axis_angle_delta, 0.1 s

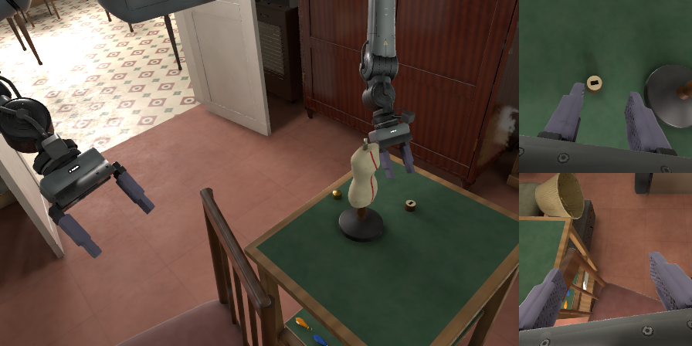R 532 -304 390, 67 30 -68, 41 -91 0, 94. L 463 377 103, 63 -15 -76, -23 -97 0, 47. Base. Camera 1032 -280 820, -71 31 -63, 49 86 -12

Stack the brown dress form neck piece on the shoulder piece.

right position: 0.0 0.0 0.0
left position: 2.0 0.9 -2.1; rotation: -0.25 -0.81 -0.53 5.7
base: 0.0 0.0 0.0
